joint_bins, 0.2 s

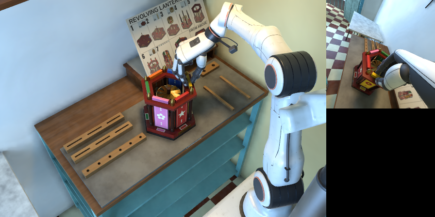R joints 28 14 95 14 89 -126, 573 -116 235, 0 4 -100, 51 86 3, 6, tips 21 52 177, 34 79 179, 8 80 178, -14 58 84, -29 54 77. Torso joints 483. Base. Camera -92 539 1129, 52 -41 -75, -64 -77 -2

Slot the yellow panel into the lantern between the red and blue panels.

128 129 129 129 126 128 0 128 128 128 128 128 128 128 128 128 128 128 128 128 128 128 128 128 128 128
